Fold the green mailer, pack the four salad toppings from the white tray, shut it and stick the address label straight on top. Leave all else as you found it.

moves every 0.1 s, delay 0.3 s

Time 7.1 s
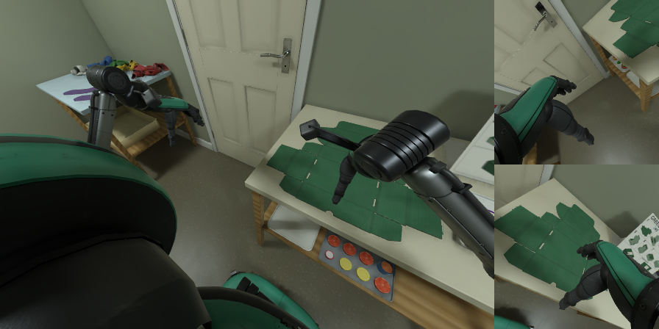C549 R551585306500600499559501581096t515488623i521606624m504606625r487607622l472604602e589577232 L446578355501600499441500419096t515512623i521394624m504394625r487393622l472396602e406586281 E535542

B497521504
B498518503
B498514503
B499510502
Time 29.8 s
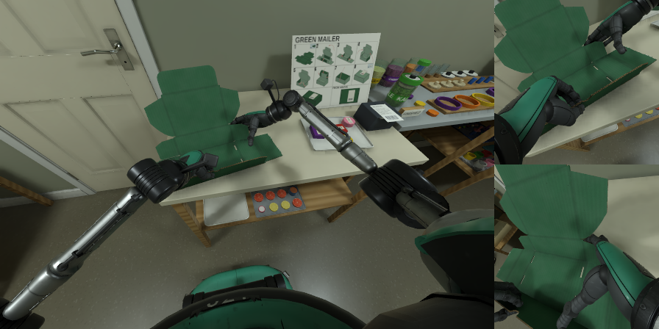C553 R496603359437559450459530586096t515464607i521631606m504630608r487631604l469624585e580576290 L474606321533594512522504403000t521455621i521442625m504443624r487445621l473445609e404592236 E489545

R498500492499503502500i500497502l501501499 L498508503496496499500t501474484i499513495r501505498
R498500495499501501500l501500500
Rm501497502
Ri500498502l501499501
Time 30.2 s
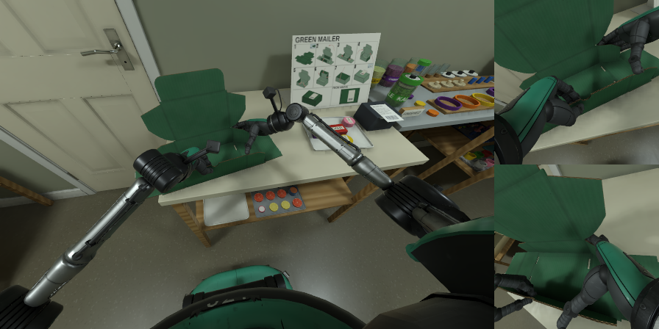C553 R495603352430556456467529590096t515464607i521631606m504632607r487631604l469626582e587579283 L473606324534594511532499405000t521453620i521442625m504442625r487443622l473444609e408593239 E489545

Rm501496503l501499501
Rl501499501
R497502499501501501500l501499502
R495503499502502501500m501495503 L500508498
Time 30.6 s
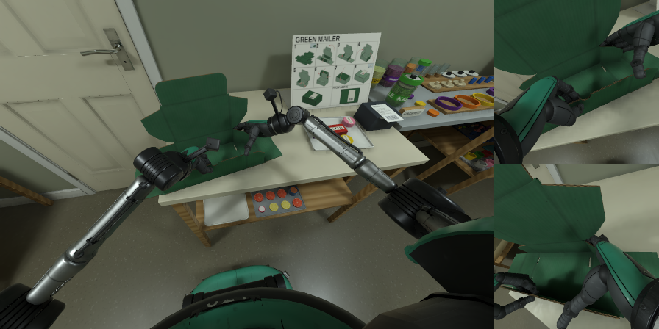C553 R495603351428555457469529590096t515464607i521630607m503633607r487631604l469626582e588580282 L473606324534594510533498406000t521453620i522442625m504442625r487443622l473443609e408593239 E489545

R494506498504503502500 L500507497
R494508498506504503500l501500500 L501507496
R496509498507503503500i500501500
R497508499506502503500i500501499
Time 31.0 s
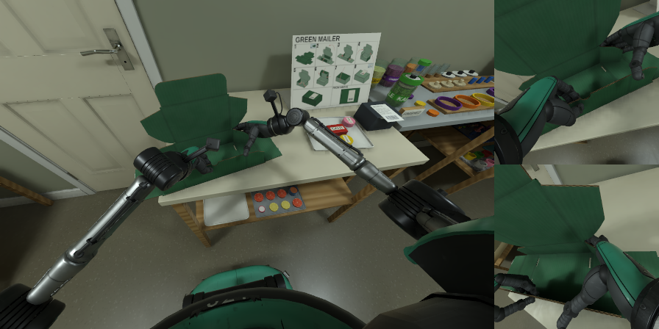C553 R494603351427555460470527592096t515464607i521629608m504631608r487631604l469625583e588580281 L473606324534594510533498406000t521453620i522441625m504442625r487444622l473444609e408593239 E489545

R498506500504501502500i500501499 L500507499
R499505500 Lt502476485r501505498l499501500
Rt498500500m500499500
Rt497500500m500500499
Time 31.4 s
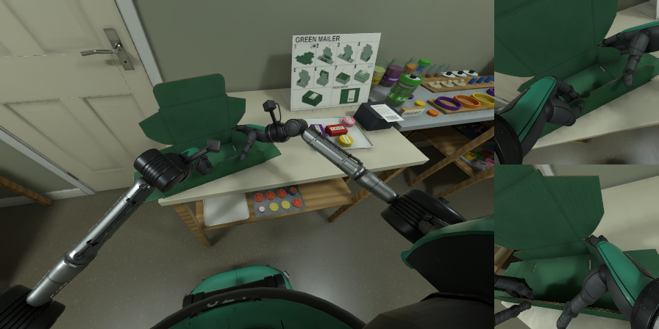C553 R492606351423556469474517595096t516464606i521629608m505629609r487631604l469625583e589583277 L473606324534594510534498406000t521452619i522441625m504442625r487444621l473444609e408593239 E489545

hold
Rt496500500
Rt496501500m499501500 Ll500502500
R499504500501500500500t495501500
hold
Rt495501500
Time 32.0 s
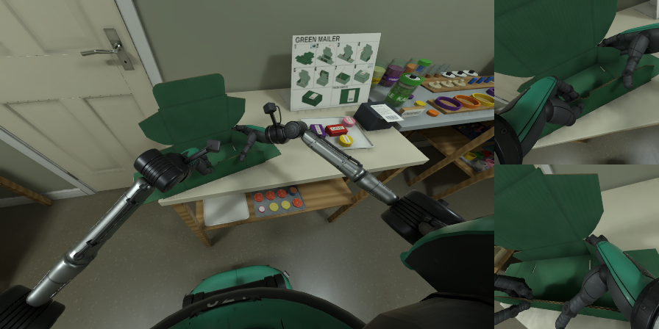C553 R492606351423556469473516595096t517463606i521630607m505629608r487631604l469625583e589583277 L473606324534594510534498406000t522452619i522441625m504442625r487444621l472444609e408593239 E489545

R500505500501500501500t495501500
hold
hold
L500505499
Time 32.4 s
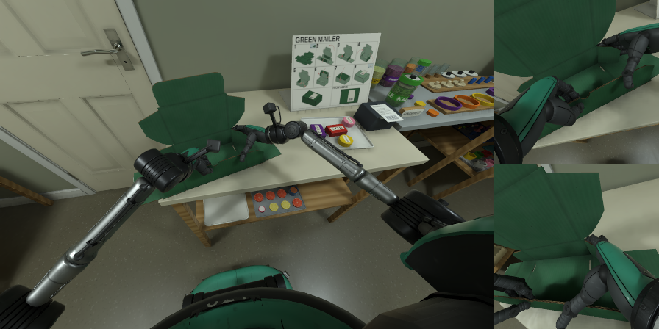C553 R492606351423556469473515595096t516463606i521630607m504630608r487631604l469625584e589583277 L473606324534594510534498406000t522452619i522441625m504442625r487444621l472445609e408593239 E489545

Rt495501501 L500504499t501482490i499511496m500506498r501504498l501500500
L500502500t500494497i500504499m500502499r500501500l501500500
Rt495501501 L500500500t500501500i500499500m500499500r500499500l500499500
Rt495501500 L500499500t500502500m500499500r500498500l499499500
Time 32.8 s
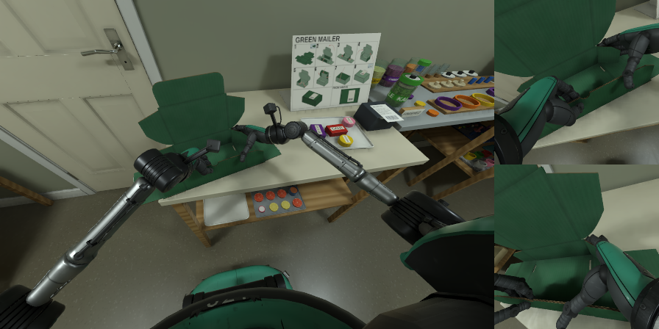C553 R492606350423556469473515595096t515463606i521630607m504630608r487631604l469625584e590583277 L473606324534594510534497406000t522452619i522440625m504442625r487445621l472445609e409593239 E489545

Rl500501499 L500498500t500502500i500499500m500498500r500498500l499498500
Rr501500500 Lt500502500i500498500m500498500r500497500l500497500
L500498500t499508502i500495500m500494500r500493500l500494500
L500496500t496515503i499491499m500492500r500491500l500490500
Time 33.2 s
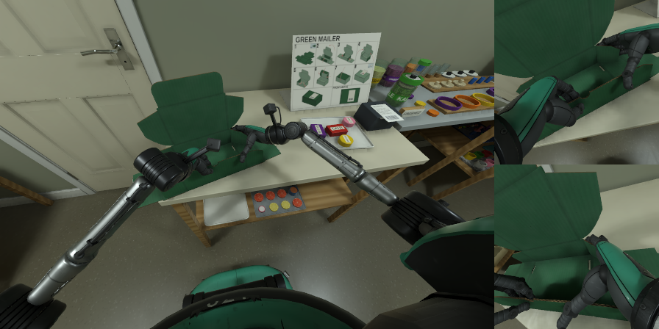C553 R492606350423556469473515595096t515464606i521630607m504630608r487631604l470625584e590583276 L473606323534594509534496406000t522454620i522438626m504441625r487443621l472444610e409593239 E489545

Rr500499500 L500492501t495511503i499498499m500498500r500496500l500493500
L500486501t495513503i499495500m500495500r500493500l501492500
L499480501i500498500m500497500r500496500l500494500e499495510
L495476499501498500500t498512501i500492500m500491500r500491500l500490500e496494508
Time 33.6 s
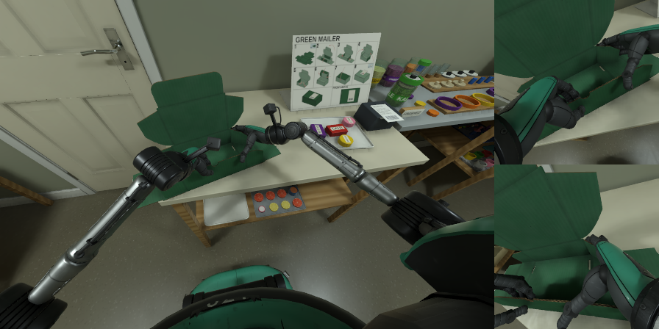C553 R492606350423556469473515595096t515463606i521630607m504630608r488631604l469625583e590583276 L473605323534594508534496406012t521461621i522433625m504435625r487436621l472437610e409593240 E489545

Rr499500501 L489476498502497499500t499504500i500499500m500498500r500498500l499497500
L480482495504495497500t499507500i500495500m500495500r500494500l500494500
L472488493505493495500t500503500i500498500m500498500r500498500l500498500
Rt496502501 L465494490507490493500t500509500i500492500m500492500r500492500l500492500
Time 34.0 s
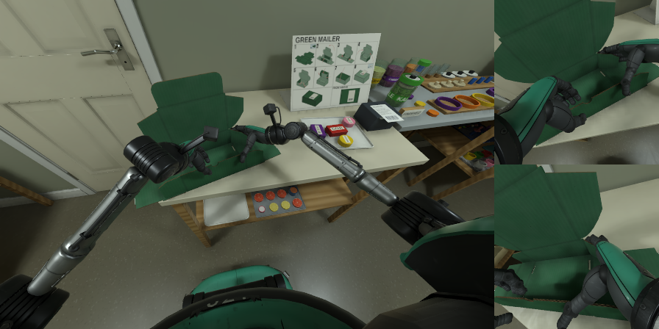C553 R492607350423556469473515595096t515463606i521630607m504630608r488630604l469625583e589583276 L472596323534594510536497407034t516476624i521427625m504428625r487428622l473426610e408591243 E489545

L462498489507489493500t500503500i500498500m500498500r500498500l500498499
L461501489507490493500t500507500i500494500m500494500r500494500l500494499
Rr500501500 L463502490507491493500t500503500i500498500m500498500r500498500l500498500
L468505491507492493500t500508500i500492500m500492500r500493500l500492500
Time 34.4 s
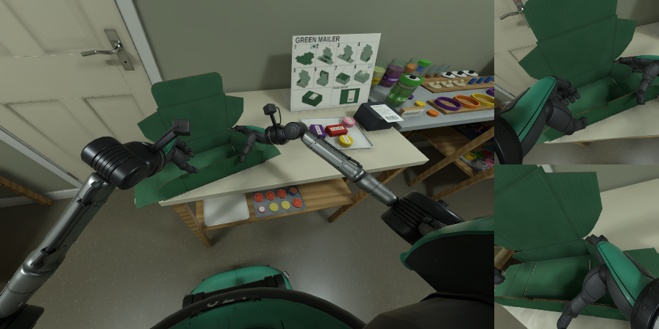C553 R492607350423556469473515595096t515463606i521630607m504630608r487631605l469625583e589583276 L461592321539590520545501410042t515481624i521423625m504424625r487424622l473422610e402591234 E489545

L472507493506493494500t500502500i500498500m500498500r500498500l500497500
L477510496505496494500t500506500i500494500m500494500r500493500l500494500
Rr500499500 L481512497504498494500t500502500i500498500m500498500r500498500l500499500
L483513498503498494500t500507500i500493500m500493500r500493500l501497500
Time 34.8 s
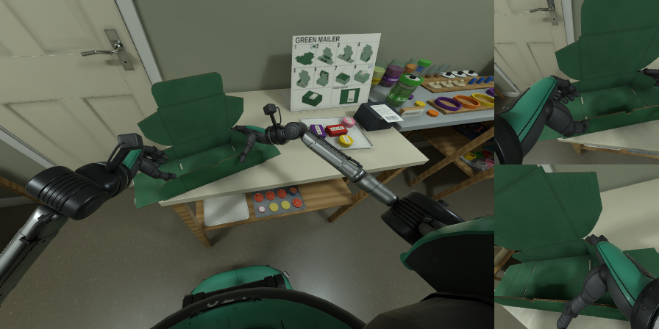C553 R492607350423556469473515595096t515463606i521630607m504630608r487632605l469625583e590583276 L446592317544583535557505418054t515488624i521418625m504419625r487418622l472416609e395586214 E489545

L484513498503498494500t500502500i500498500m500498500r500499500l500499500
L486512499503499495500t500507500i500494500m500494500r500494500l500494498
Rr501500499 L488510499503499496500t500510500i500491500m500490500r500490500l499491496
Rt497502501 L491508499502499497500t500514500i500486500m500486500r500489500l500492496
